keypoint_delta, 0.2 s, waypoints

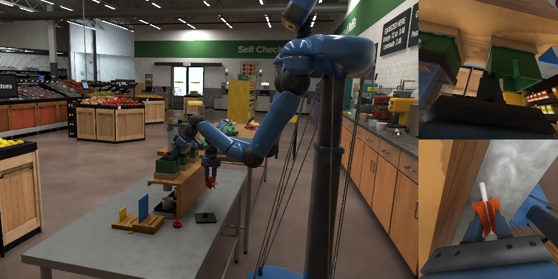R 20 507 1626, 0 100 0, 93 0 38, 30. L -173 369 1520, -53 83 14, -25 0 -97, 3. Base. Camera 634, 0 18 98, 100 -3 0

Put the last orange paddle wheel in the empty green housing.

R500500500528500511473499489 L500499500497500485504501514 B500500500
